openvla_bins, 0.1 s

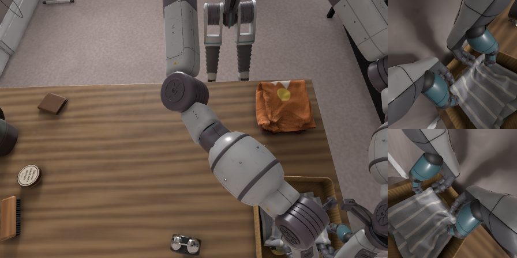R 294 340 666, 0 18 98, 35 92 -17, 36, tips 22 29 153, 30 86 154, 6 86 154. L 415 340 657, 11 17 98, 31 -94 13, 37, tips 21 -29 153, 30 -87 155, 6 -86 155. Base. Camera 1641, -6 -41 -91

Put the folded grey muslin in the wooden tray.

127 123 120 126 130 128 78 128 128 128 128 128 128 128 128 128 128 124 120 126 126 128 79 128 128 128 128 128 128 128 128 128 128 128 128
